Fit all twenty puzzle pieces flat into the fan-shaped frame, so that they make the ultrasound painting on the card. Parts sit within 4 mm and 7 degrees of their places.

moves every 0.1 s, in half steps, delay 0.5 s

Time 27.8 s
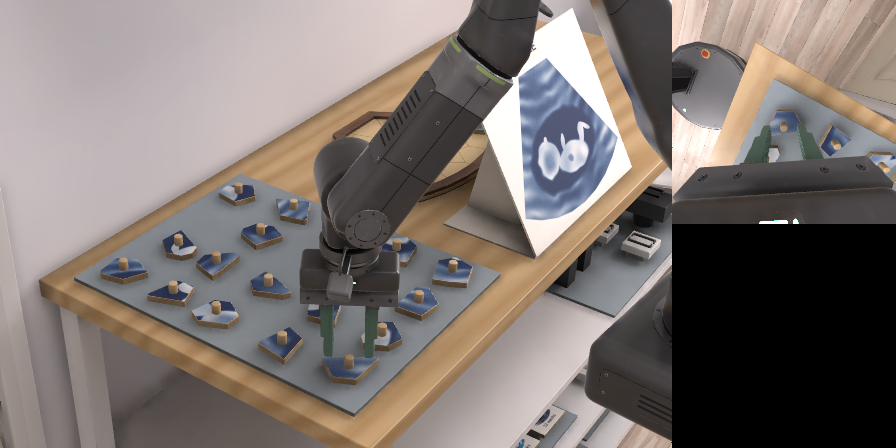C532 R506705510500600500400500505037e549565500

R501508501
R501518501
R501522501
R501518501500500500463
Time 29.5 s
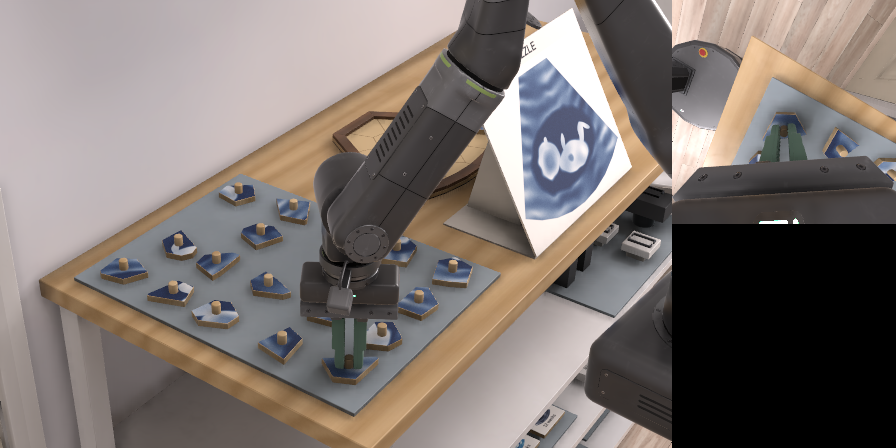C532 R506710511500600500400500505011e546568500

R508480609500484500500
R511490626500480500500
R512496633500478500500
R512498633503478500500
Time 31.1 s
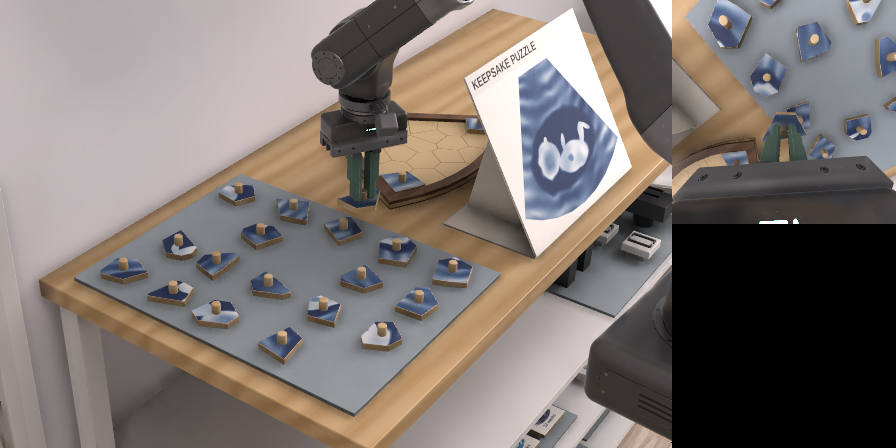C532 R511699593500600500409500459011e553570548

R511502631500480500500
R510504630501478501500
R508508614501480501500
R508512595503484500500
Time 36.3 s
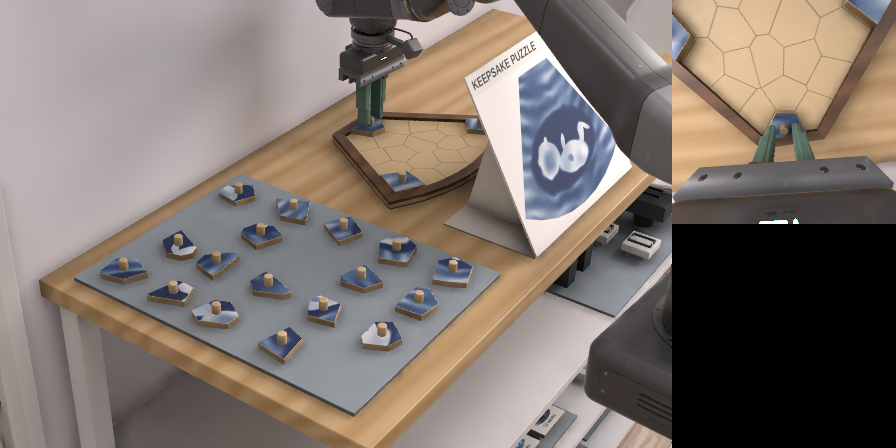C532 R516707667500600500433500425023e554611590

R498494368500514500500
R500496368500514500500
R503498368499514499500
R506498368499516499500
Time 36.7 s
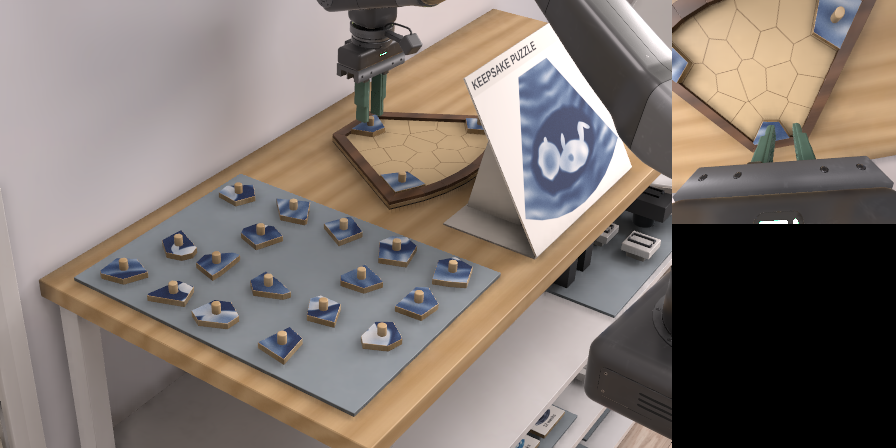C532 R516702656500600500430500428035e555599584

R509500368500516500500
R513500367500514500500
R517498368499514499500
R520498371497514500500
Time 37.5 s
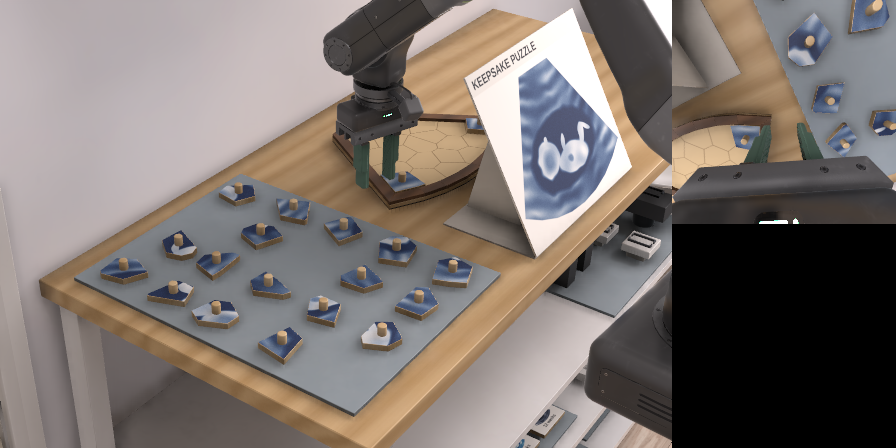C532 R517701600500600501416501445037e555572553

R530510389499514501500
R526514408500512500500
R519516435499508499500
R511514460
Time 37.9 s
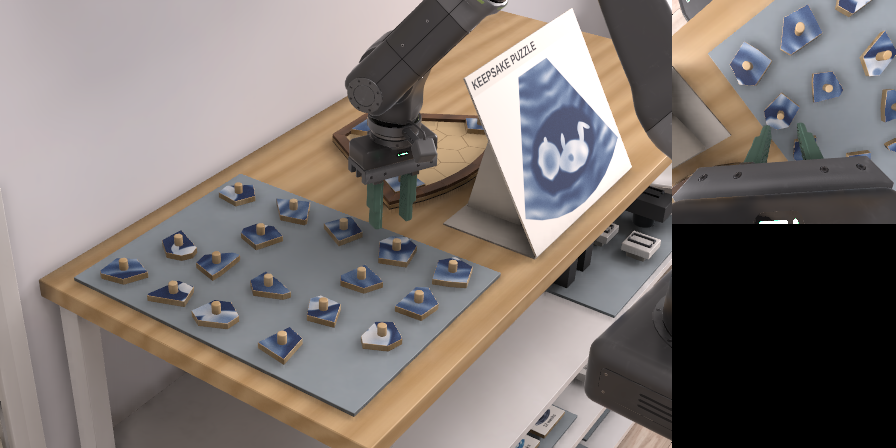C532 R521701573500600501411500454037e557564538

R504508482499502501500
R503502494
hold
hold
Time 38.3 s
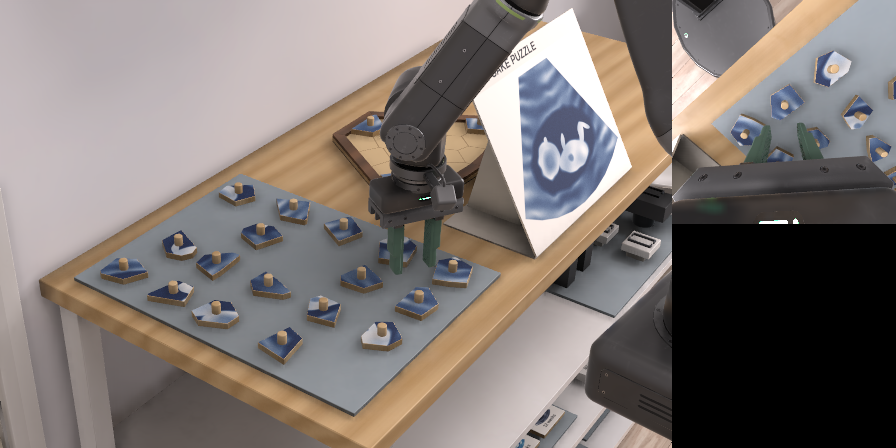C532 R527703549500600501407500464037e558560524

hold
hold
hold
R501500501
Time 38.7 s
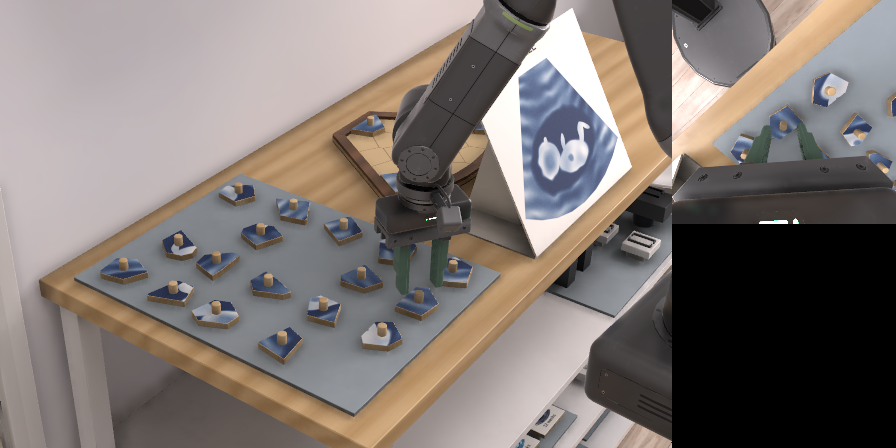C532 R529705543500600500406500466037e556560521

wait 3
R503510500
R503518500
R503522500
R503518500500500500463
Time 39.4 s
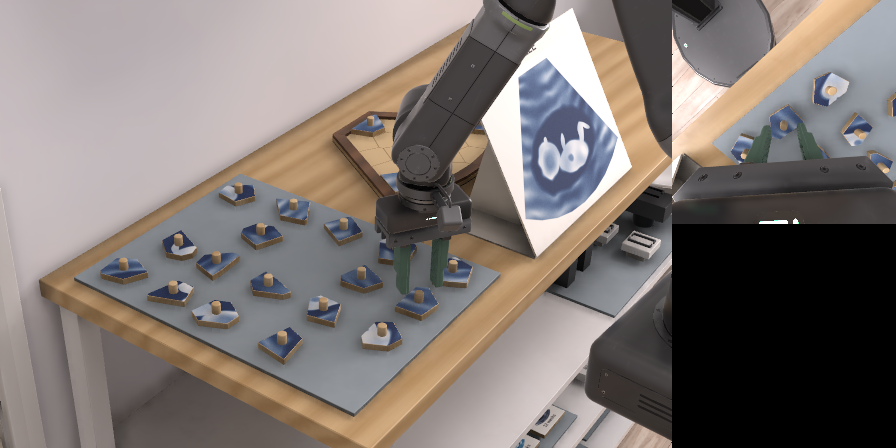C532 R529705543500600500406500466037e556561522

R501512501
hold
R503500500
hold
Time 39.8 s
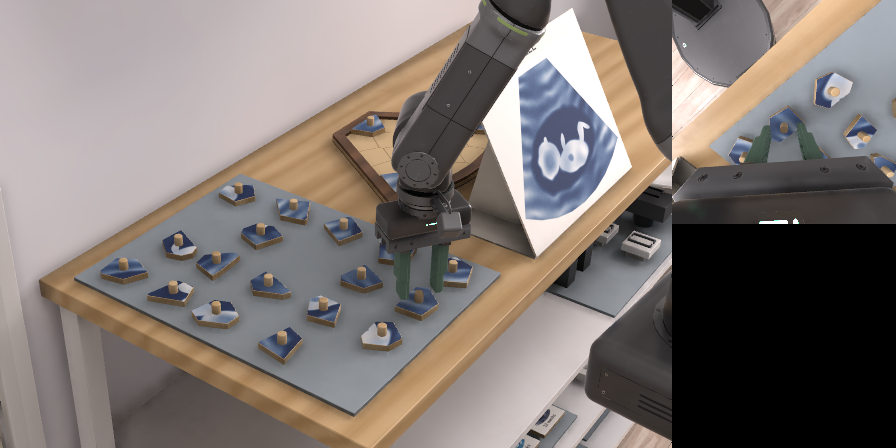C532 R529708544500600500406500466037e553563522

hold
hold
hold
R501488499
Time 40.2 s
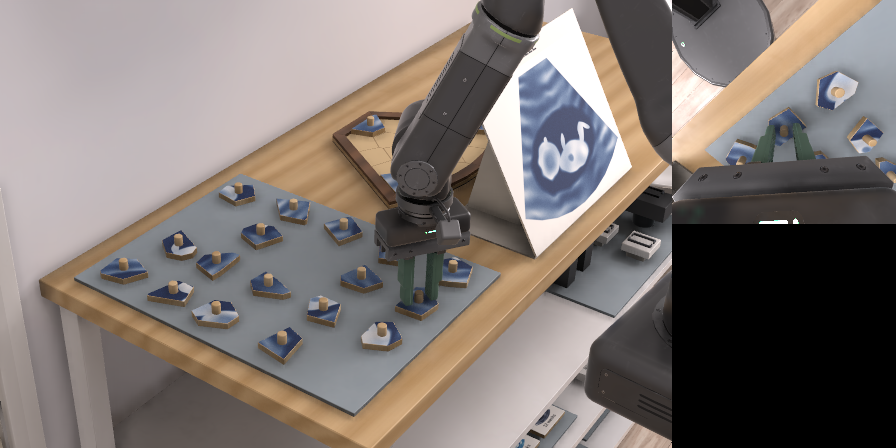C532 R529710544500600500406500466014e552564523

R501474501
R497462511500496500500
R493460527500492500500
R485464552500486500500
R477472578500480500500
R468480603500474500500
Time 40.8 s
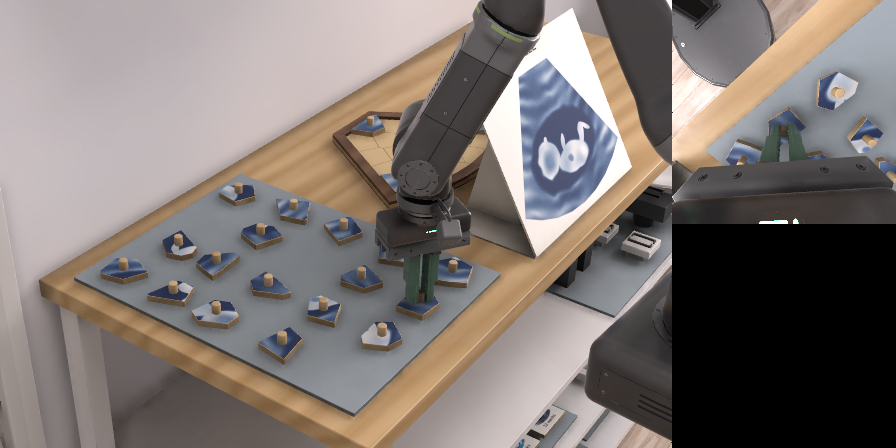C532 R529708544500600500406500466011e554562522

R466488620500470500500
R466496629500466500500
R470498630503466500500
R474500632503466500500
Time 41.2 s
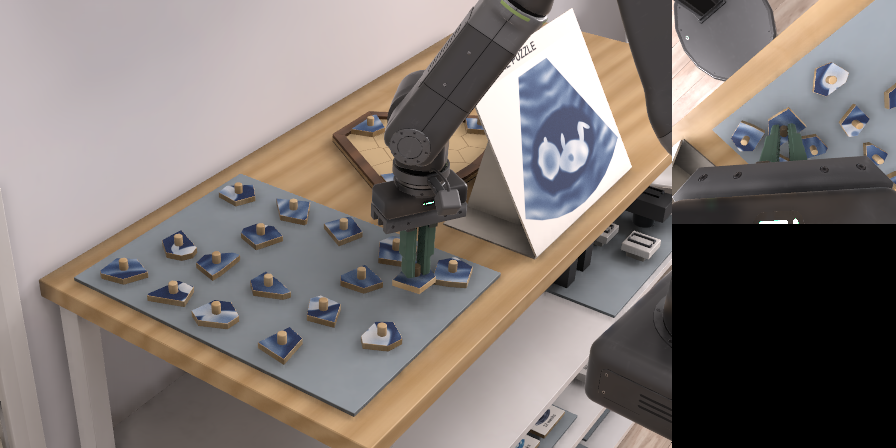C532 R527701549500600500408500460011e559559525

R477500632501466501500
R481500630501466501500
R485498632501468501500
R491498632501468501500
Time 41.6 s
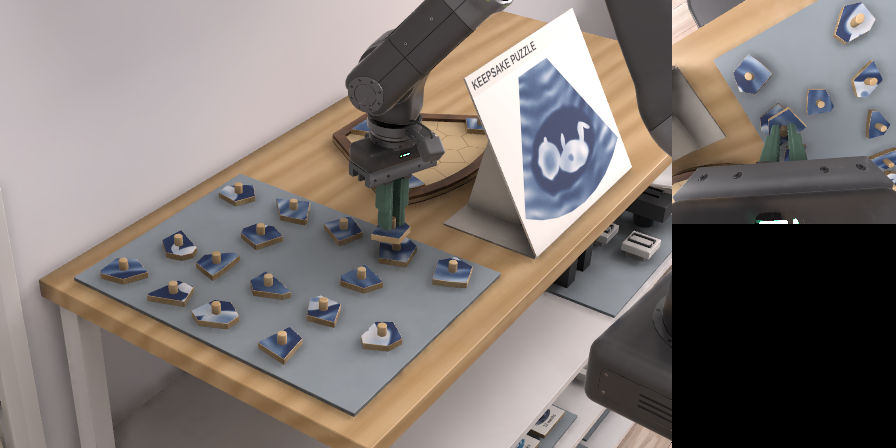C532 R519699574500600499419500441011e557563538

R494500632503466500500
R497500632503466500500
R501504630500468500500
R504508616500470500500
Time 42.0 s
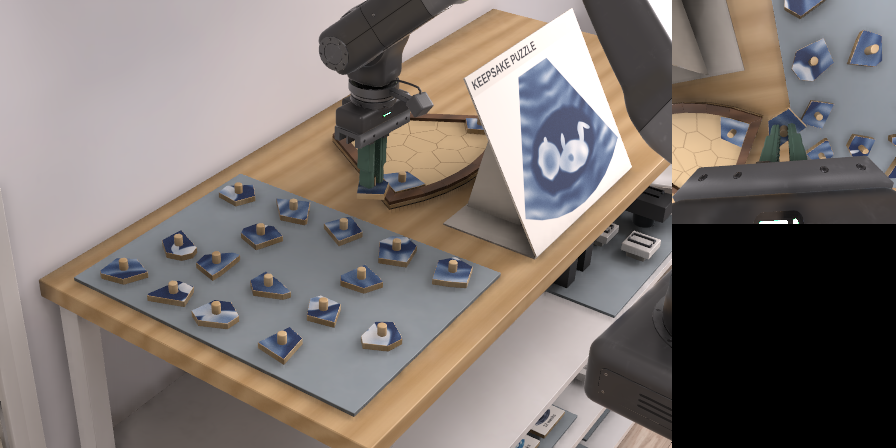C532 R514699602500600499437500423011e555572554

R504512596501476501500
R502514566501484501500
R503514540503490500500
R500508517503494500500
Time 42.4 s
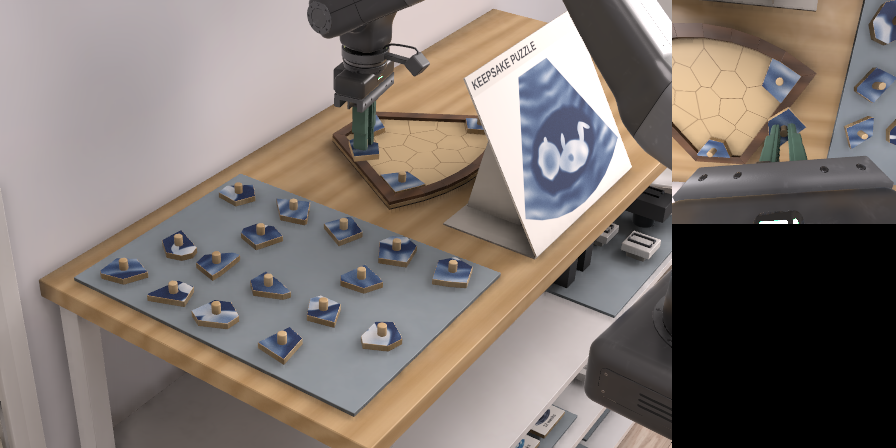C532 R512699631500600500458500409011e554584569

hold
hold
hold
hold
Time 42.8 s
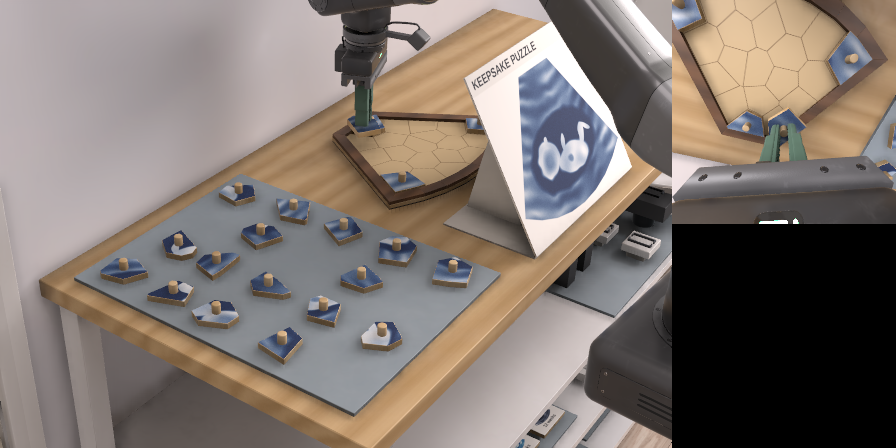C532 R513701652500600499474499403011e553598582

hold
R500498497
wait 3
R501506496
R501512496
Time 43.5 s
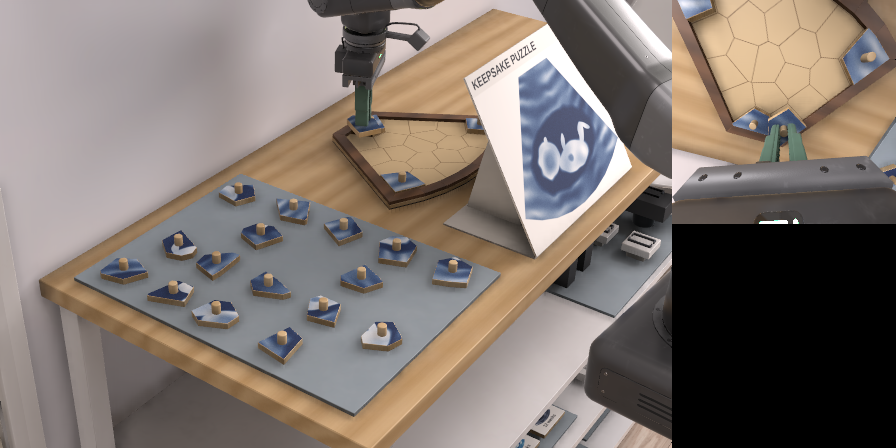C532 R513703655500600500477500403011e553600583

R500518497
R501518499
R501516499
R501510499
R499508501
R496506504
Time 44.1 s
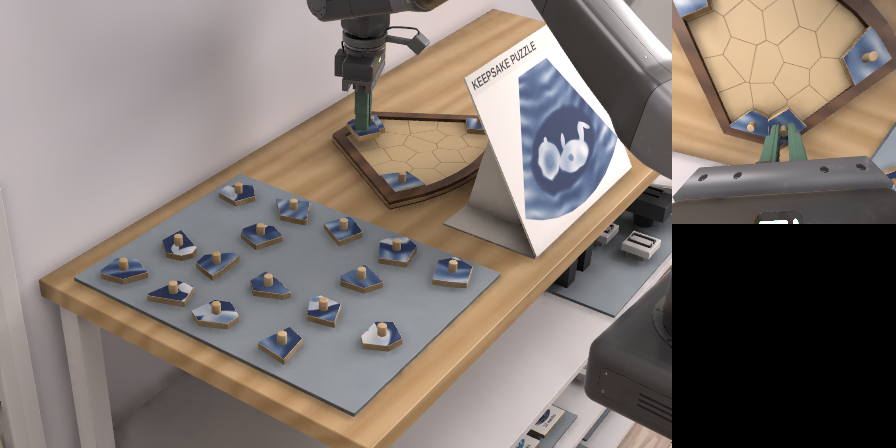C532 R513705654500600500477500403011e553601583

R497504503
R500502500
hold
hold
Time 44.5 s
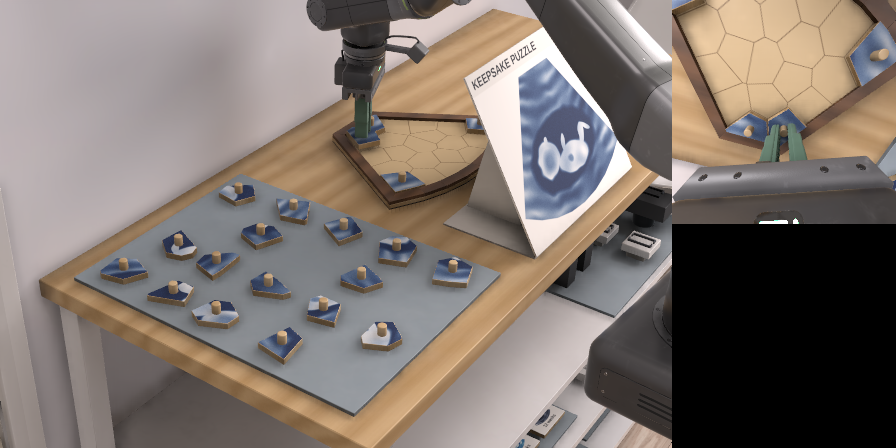C532 R513708655500600500477500403011e552603584

R499498499500500500512
hold
hold
R501500499
hold
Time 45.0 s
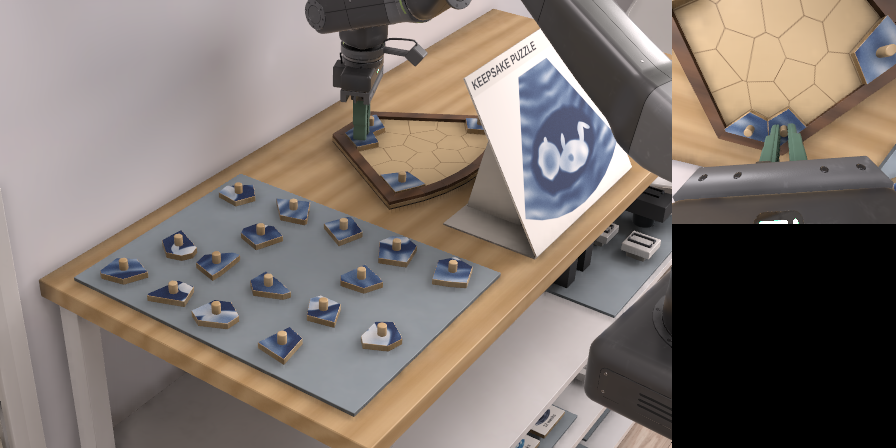C532 R512709655500600500477500403011e552604585

R501498499
hold
hold
hold
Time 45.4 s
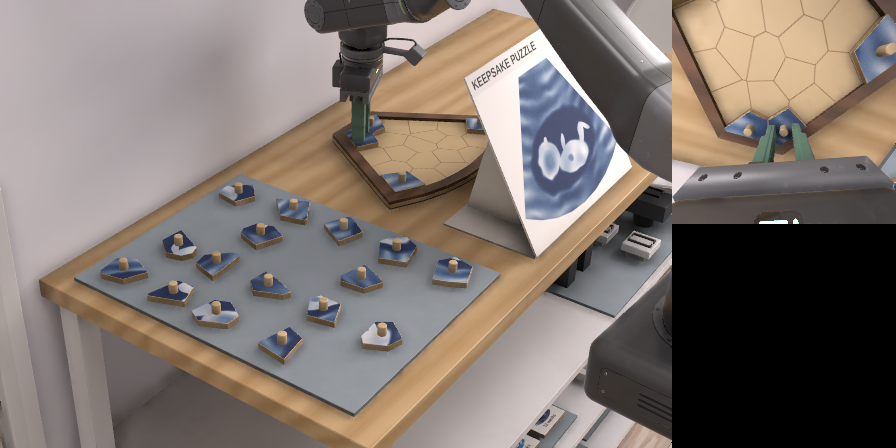C532 R512709655500600500477500403023e552605585

R501486499
R501474496
R501468484500502500500
R500472469500504500514
R500474443500510500500
R498480417500514500500
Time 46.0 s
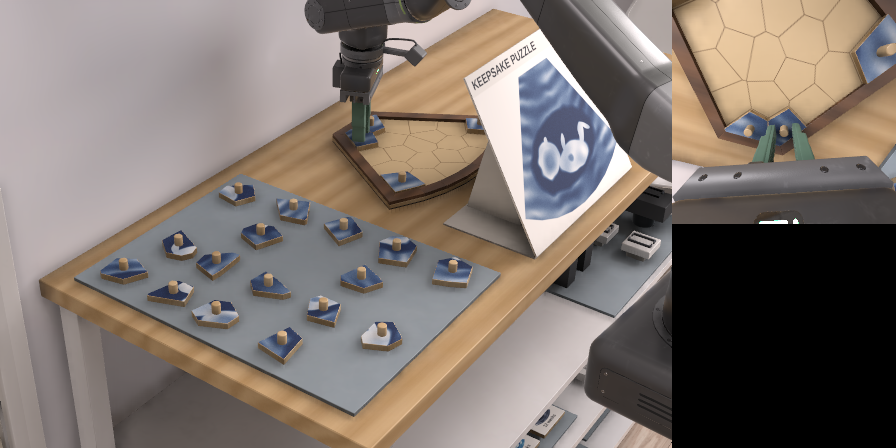C532 R512709655500600500477500403023e552605585

R498484391500518500500
R499490373500522500500
R499494364500522500500
R499498364499522499500
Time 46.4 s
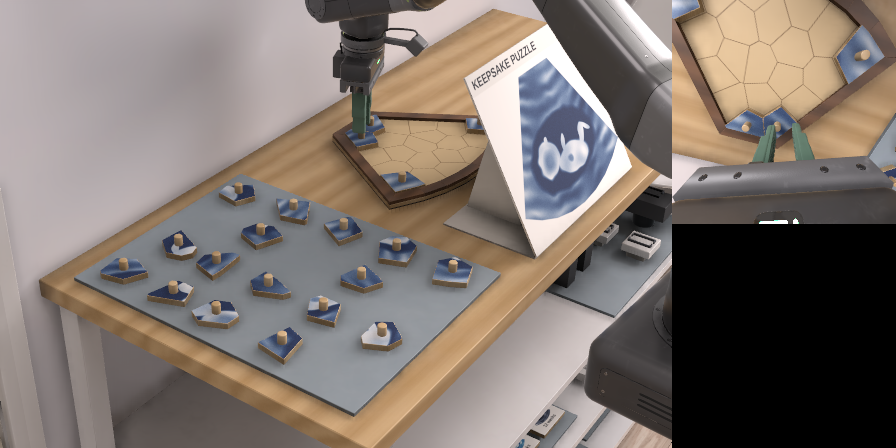C532 R512703649500600500473500404023e553596580

R498500366499522499500
R498498366500524500500
R499498364499524501500
R499498364499522501500
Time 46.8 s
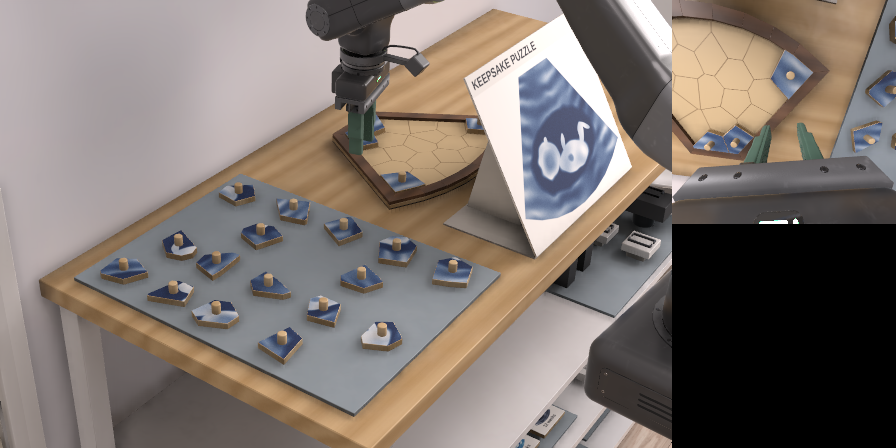C532 R512701627500600501461501408037e553585570

R499502367499522499500
R499504370499522499500
R499508381499520501500
R499512401499516501500
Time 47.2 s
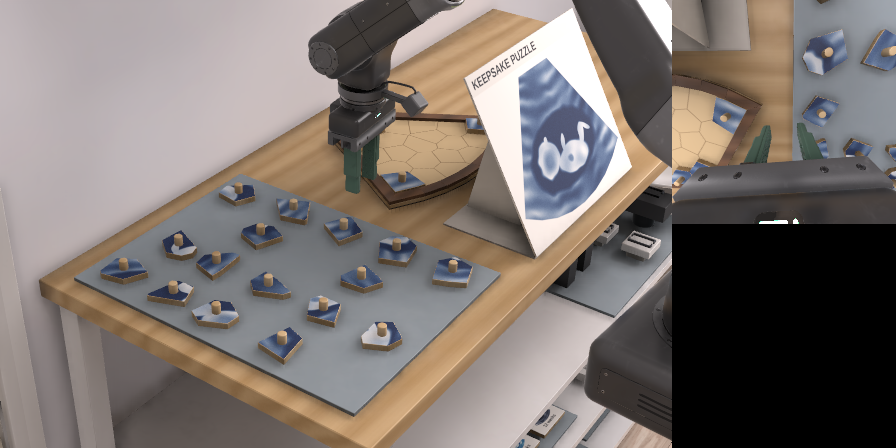C532 R511701598500600501446501416037e552574554

R501514431500512500500
R501514459499508499500
R503510480
hold
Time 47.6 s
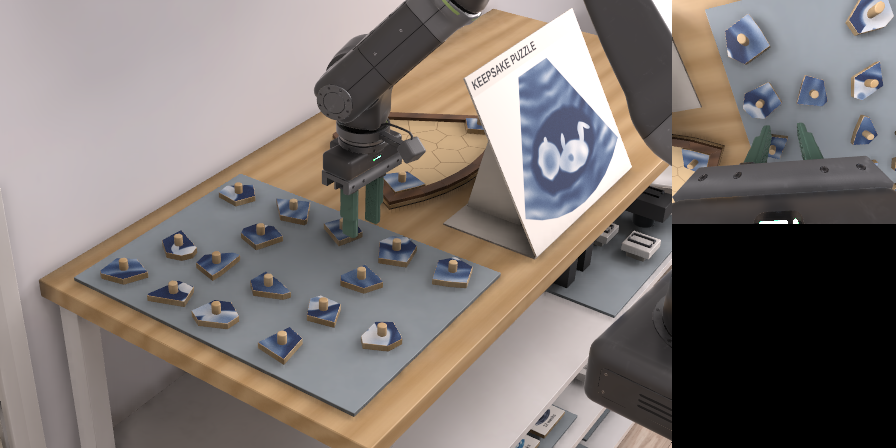C532 R511702570500600501433501426037e552567538

hold
hold
hold
hold
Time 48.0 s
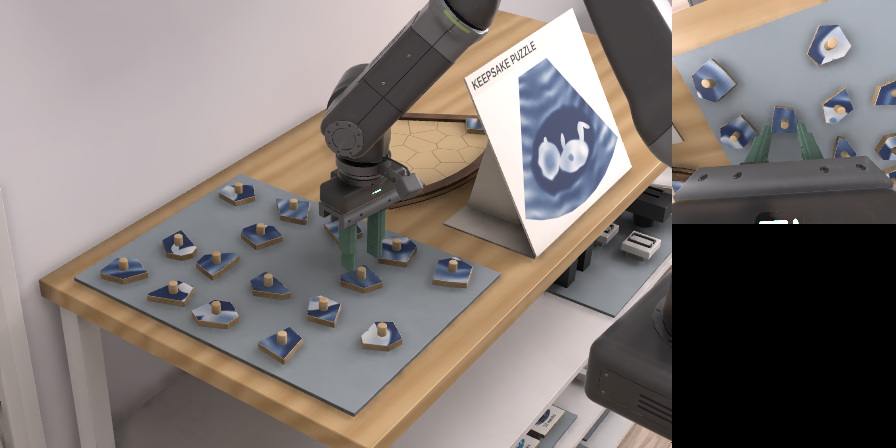C532 R510705557501600501427501432037e550567529

hold
R504498501
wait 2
R500498500
R500500500
R501508499
R501516499
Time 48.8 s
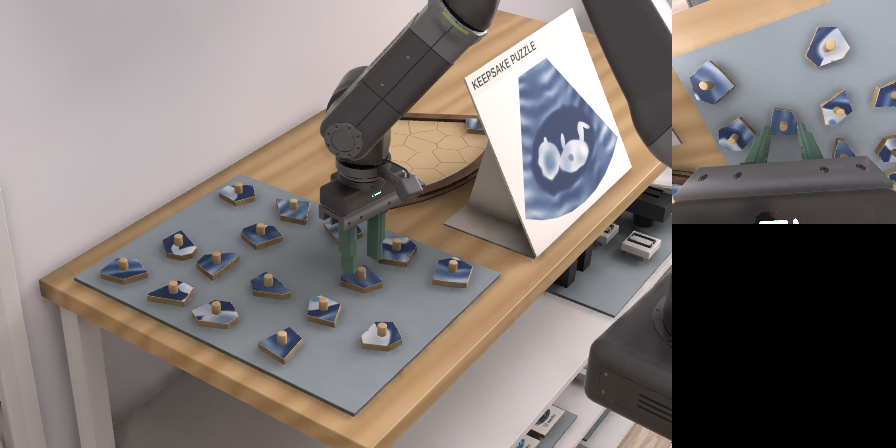C532 R510705557501600500427501432037e549567529

R503520500
R503518500501500501463
R503512500
hold
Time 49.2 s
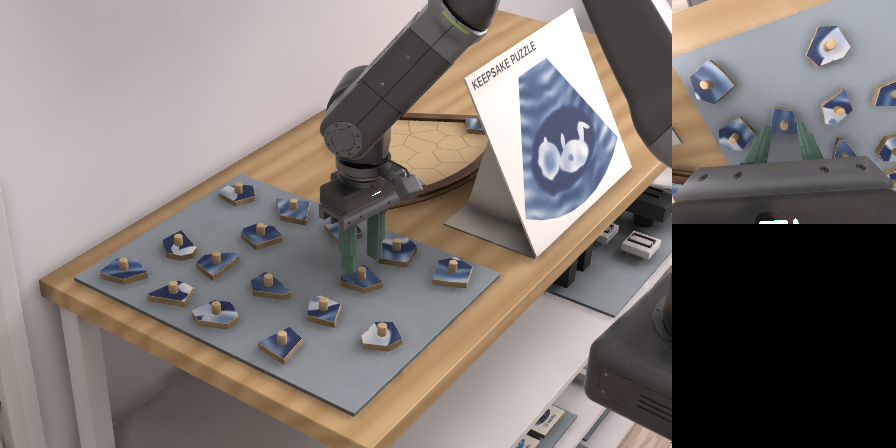C532 R510705557501600500427501432037e549567529

hold
hold
hold
hold
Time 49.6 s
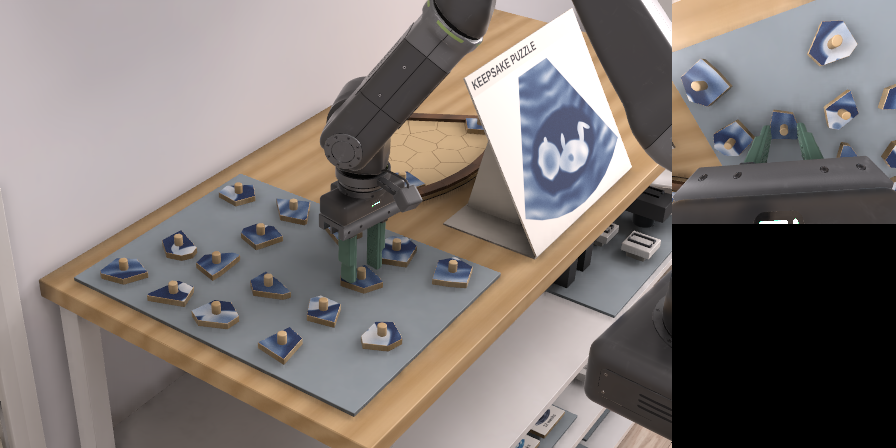C532 R510709557501600500427501432037e546569530

hold
R500486500
R501474501
R503464511499502501500
R503462525500506500500
R500464551500510500500
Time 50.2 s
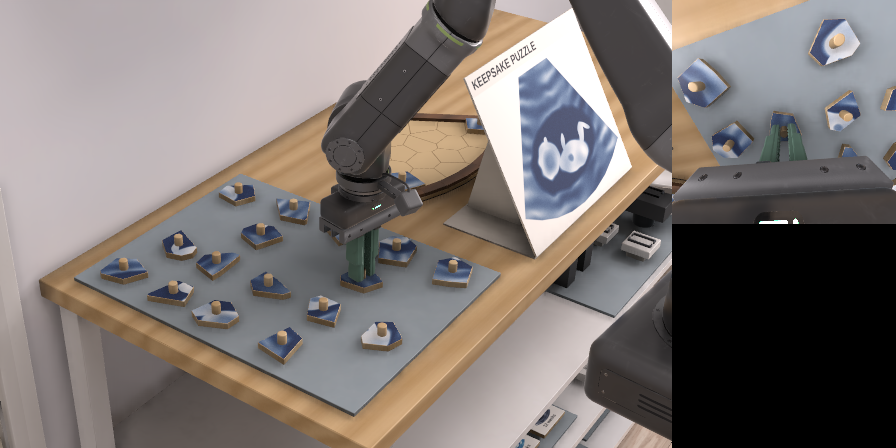C532 R510710557500600501427501432011e546570530

R501472576499516499500
R501480602500520500500
R505488617500524500500
R511494623500524500500
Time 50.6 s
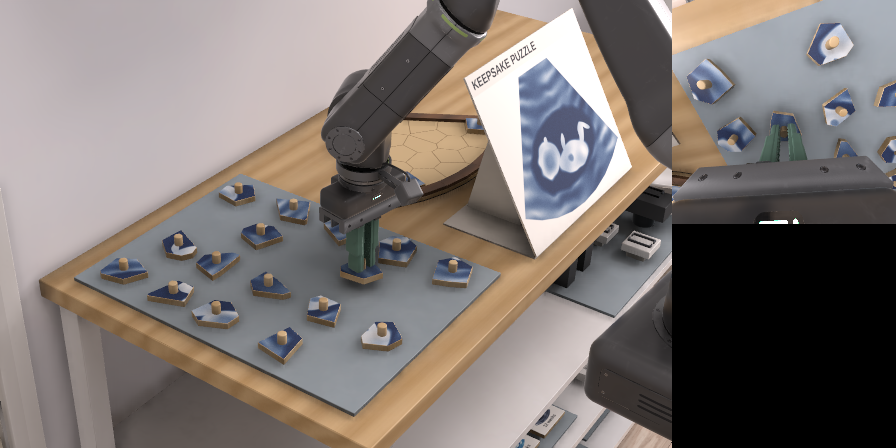C532 R510704558500600500426500433011e551566530

R515498624501524501500
R525498623503524500500
R533498620501526499500
R543498616500526500500
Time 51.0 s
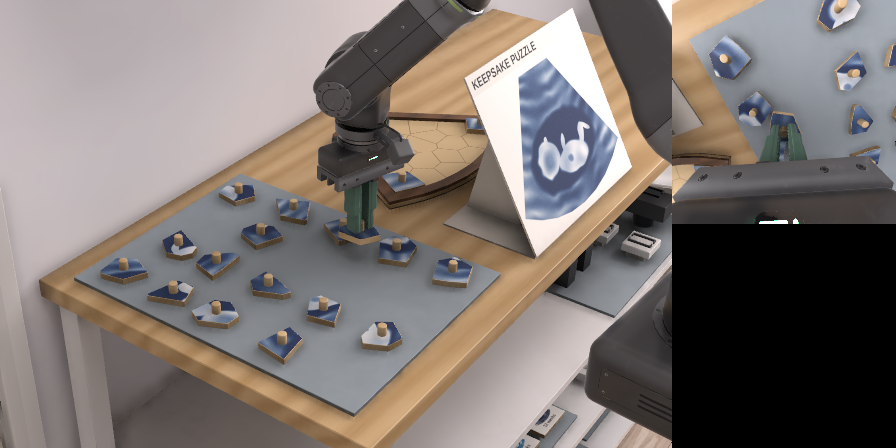C532 R510699573500600500420500441011e553566537

R552500613501526501500
R564498608503524500500
R574498601501524499500
R583498593500524500500
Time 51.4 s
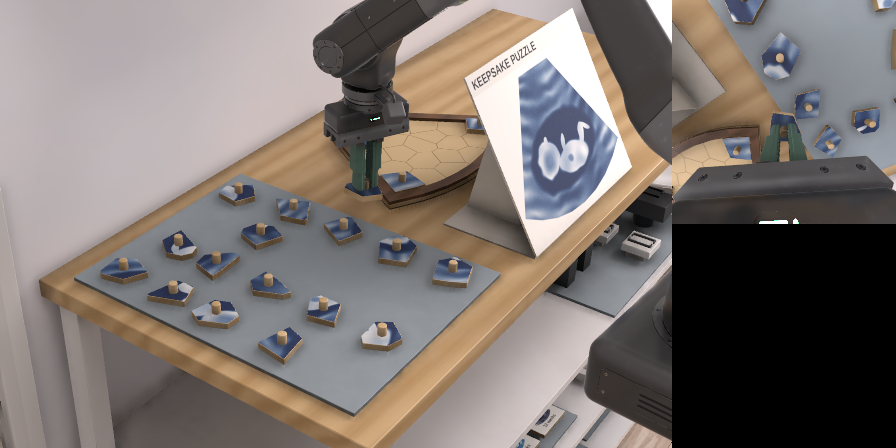C532 R513698600500600500410500456011e554572552

R588500587500526500500
R593502583501526499500
R594504578501524499500
R587508566501522499500
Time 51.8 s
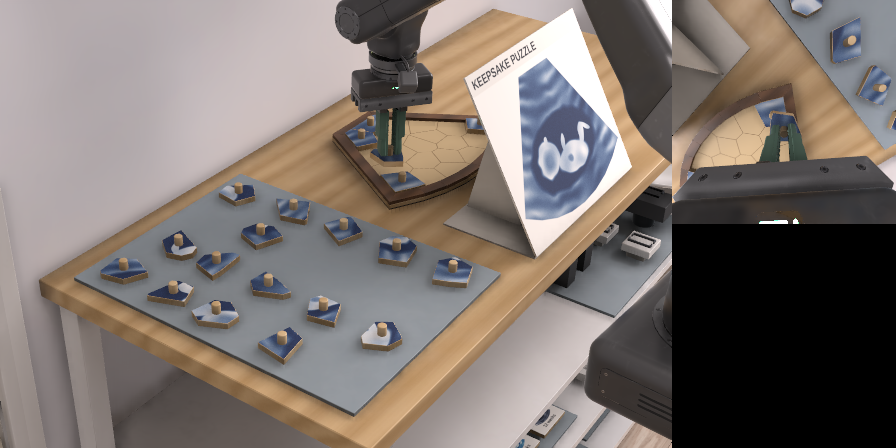C532 R524698624500600500403500474011e559577566

R574512553503518500500
R551512536503512500500
R533512521500508500500
R516508507
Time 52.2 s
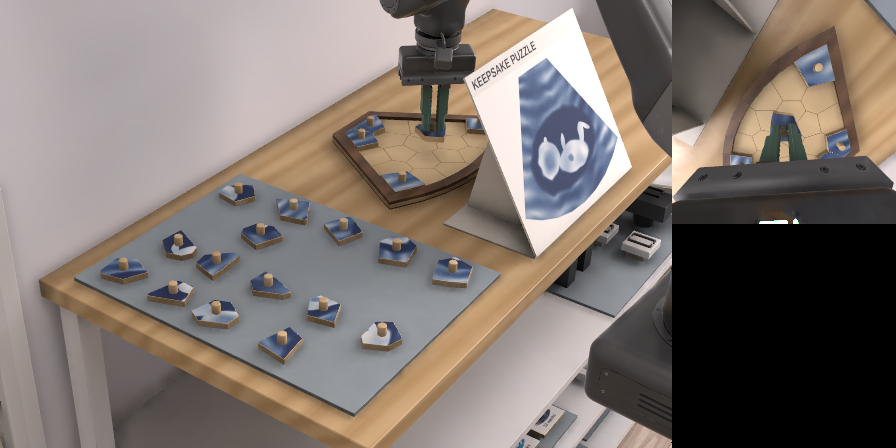C532 R545699646500600499400500495011e571581581

hold
R500498497
hold
hold
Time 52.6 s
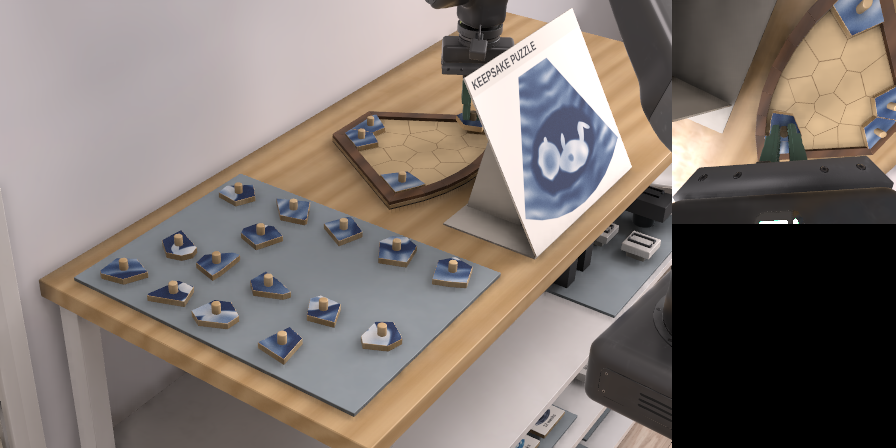C532 R558701656500600500400500506011e576584586

hold
hold
R499498496
hold
hold
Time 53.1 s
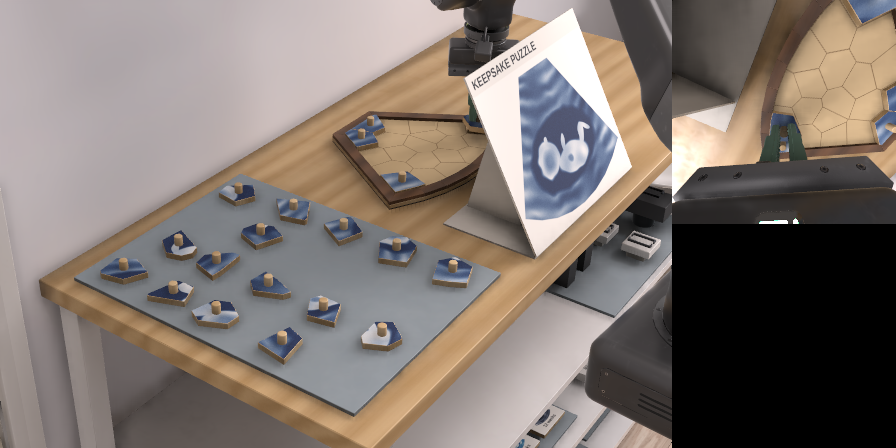C532 R560703658500600500400500508011e577585588

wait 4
R500504497
R499512496
R499518496
R500518497
R501516499
R501512499
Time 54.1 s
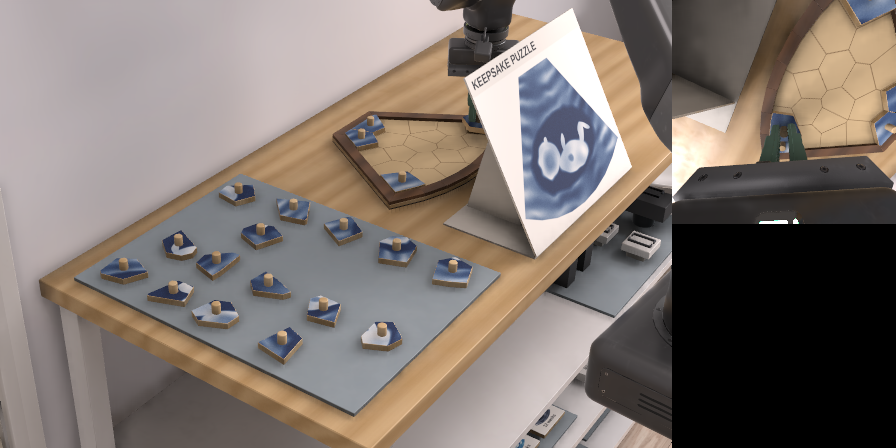C532 R560703657500600500400500508011e577585588

R501508499
R504504499
R504504499
hold
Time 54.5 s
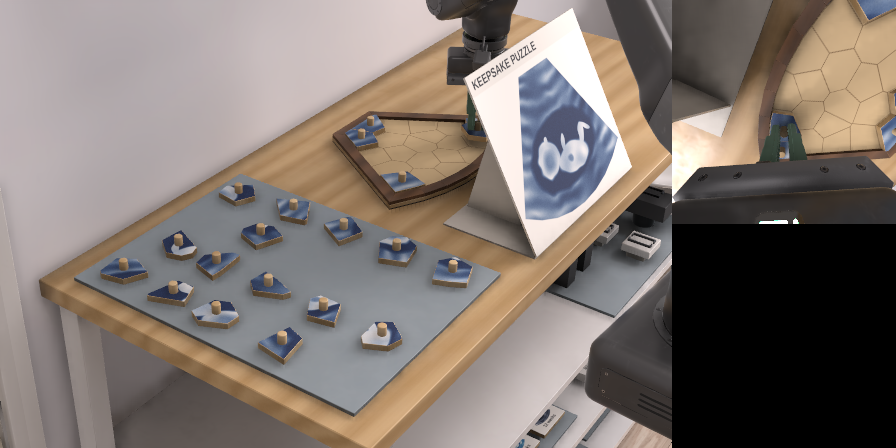C532 R560707657500600500400500508011e576587589

R501502499
hold
hold
hold
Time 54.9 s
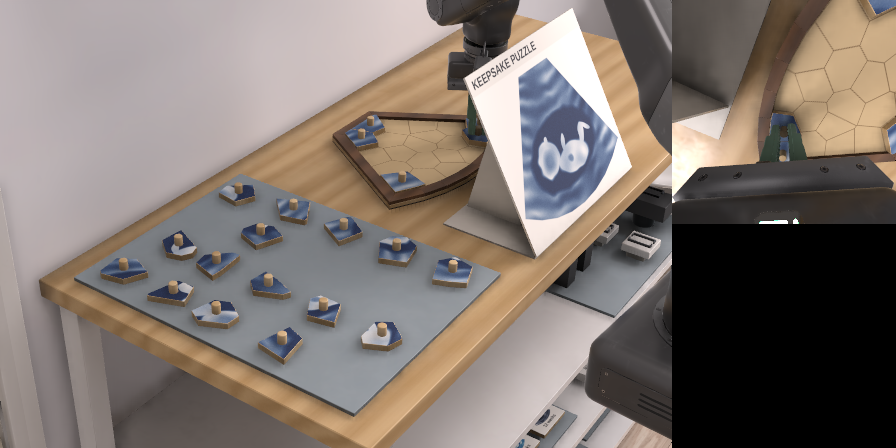C532 R560709657500600500400500508011e576588590

hold
R500498497500500500512
hold
hold
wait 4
